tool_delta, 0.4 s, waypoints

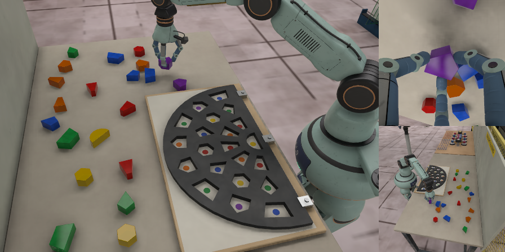R -72 675 1083, 0 100 0, -93 0 -37, 39, tips 0 -28 146, 24 13 146, -24 13 146. Base. Camera 742, 2 69 73, 100 -2 0

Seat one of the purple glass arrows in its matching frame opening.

R651504485500501522485t500508497i489494496m511494496 B500500500
